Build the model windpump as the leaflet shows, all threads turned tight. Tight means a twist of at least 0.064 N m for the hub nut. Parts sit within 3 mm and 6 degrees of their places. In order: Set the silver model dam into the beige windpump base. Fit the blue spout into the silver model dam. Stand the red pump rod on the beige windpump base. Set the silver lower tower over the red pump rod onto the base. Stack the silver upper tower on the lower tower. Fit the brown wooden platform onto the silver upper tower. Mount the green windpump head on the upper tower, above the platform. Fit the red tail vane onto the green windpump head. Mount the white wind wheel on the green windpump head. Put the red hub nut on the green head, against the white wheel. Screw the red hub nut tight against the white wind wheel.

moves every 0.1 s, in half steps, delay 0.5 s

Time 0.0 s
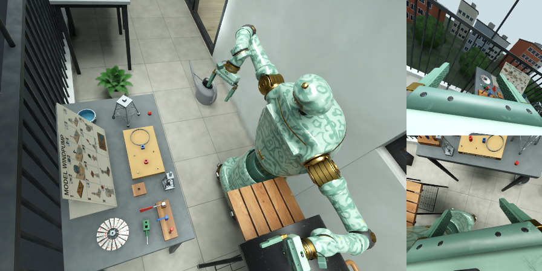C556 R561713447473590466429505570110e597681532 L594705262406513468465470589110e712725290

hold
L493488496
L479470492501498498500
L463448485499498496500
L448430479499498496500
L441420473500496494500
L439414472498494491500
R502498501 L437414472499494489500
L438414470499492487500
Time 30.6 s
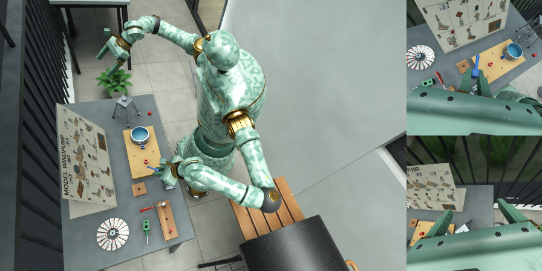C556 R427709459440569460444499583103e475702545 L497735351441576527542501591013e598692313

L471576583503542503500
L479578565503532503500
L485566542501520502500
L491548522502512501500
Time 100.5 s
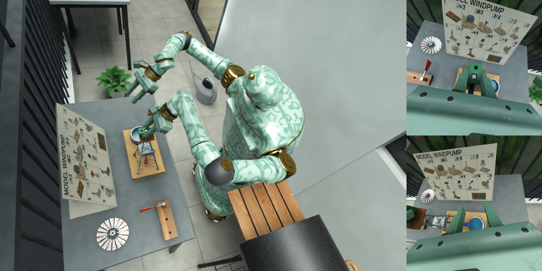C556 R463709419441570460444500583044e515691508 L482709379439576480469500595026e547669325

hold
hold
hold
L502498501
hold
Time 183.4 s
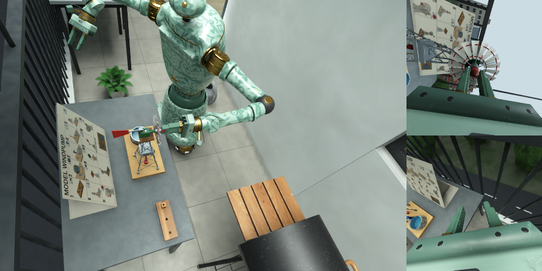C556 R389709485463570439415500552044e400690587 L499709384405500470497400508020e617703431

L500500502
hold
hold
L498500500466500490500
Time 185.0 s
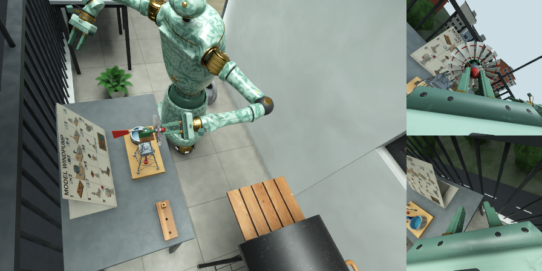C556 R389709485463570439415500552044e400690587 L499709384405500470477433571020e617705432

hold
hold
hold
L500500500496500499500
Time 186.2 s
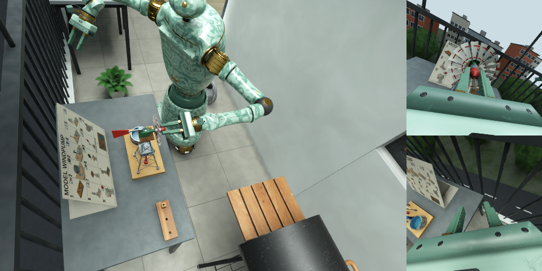C556 R389709485463570439415500552044e400690587 L499709384405500470470482594021e617707432

hold
L500498502
L502498502498500498500
L502498502485500495500
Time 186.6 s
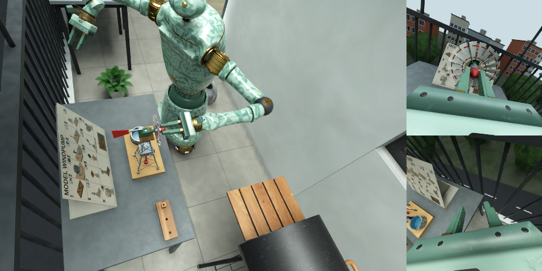C556 R389709485463570439415500552044e400690587 L499709384405500470470485594020e617706432

L500498500472502493500
L500498500479502496500
L500500500492500499500
hold
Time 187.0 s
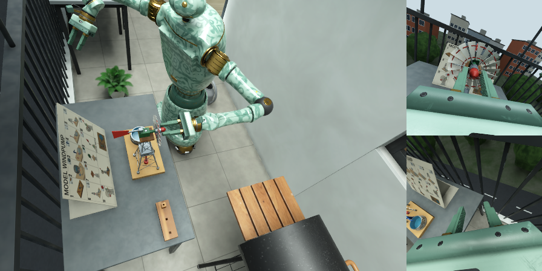C556 R389709485463570439415500552044e400690587 L499709384405501470470486594029e617707432

hold
hold
L502498500500500500486
hold
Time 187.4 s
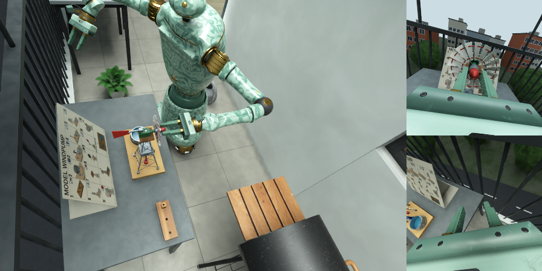C556 R389709485463570439415500552044e400690587 L499709384405500470470500595029e617707432

hold
hold
hold
L502498502
hold
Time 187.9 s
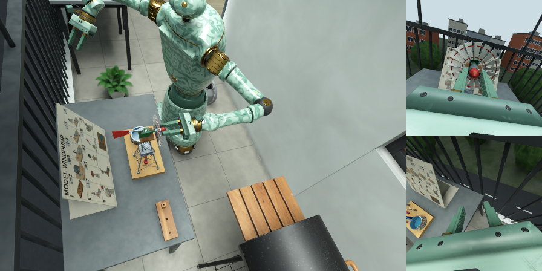C556 R389709485463570439415500552044e400690587 L499709384405500470470500595020e617707432

L502500502
L502500502500500500518
hold
hold
hold
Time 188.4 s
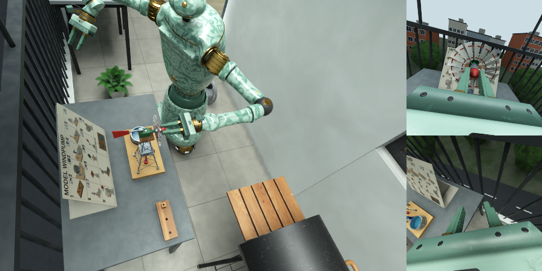C556 R389709485463570439415500552044e400690587 L499709384405500470470500595020e617707432

L511498504
L532498510
L556498518
L576498525
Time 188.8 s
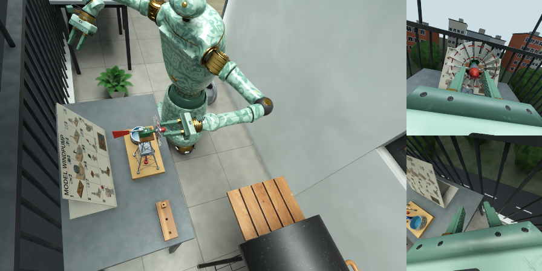C556 R389709485463570439415500552044e400690587 L499709384405500470470500595038e617707432

L584498527
L587498529
L576500525
L556500518
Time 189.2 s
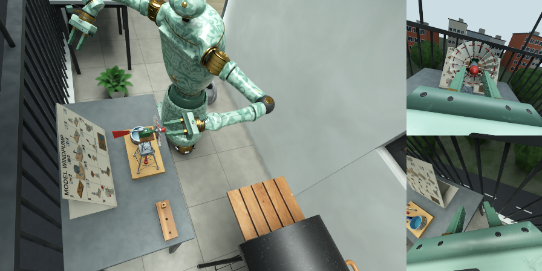C556 R389709484463570439415500552044e400690587 L504709385405500470470500595038e619707435

L534498510
L515500505
hold
hold
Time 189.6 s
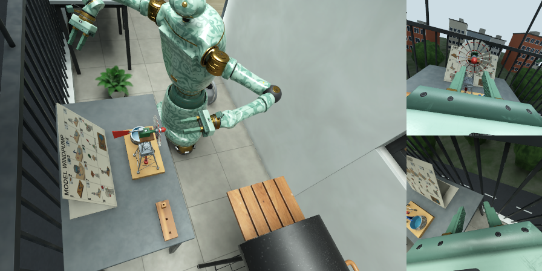C556 R389709485463570439415500552044e400690587 L522709391405500470470500595038e630704451

L500498500
hold
hold
hold
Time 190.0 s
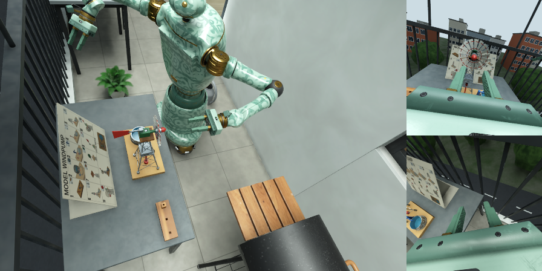C556 R389709485463570439415500552044e400690587 L528709393405500470470500595038e633703459

hold
hold
hold
hold
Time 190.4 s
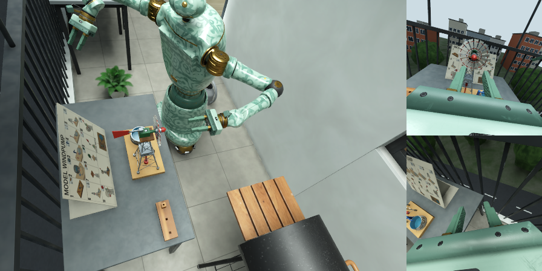C556 R389709485463570439415500552044e400690587 L528709393405500470470500595038e633703459

hold
hold
hold
hold
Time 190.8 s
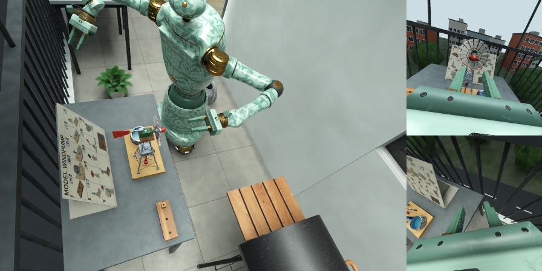C556 R389709485463570439415500552044e400690587 L528709393405500470470500595038e633703459

done
